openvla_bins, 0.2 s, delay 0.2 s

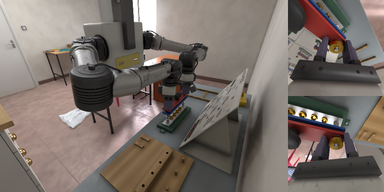R 114 38 640, 4 88 47, -22 46 -86, 38. L 227 -33 766, 4 88 47, 1 -47 88, 38. Base. Camera 472, -4 -88 -47

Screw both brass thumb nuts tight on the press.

128 128 128 127 104 116 103 128 128 128 127 105 116 103 128 128 128
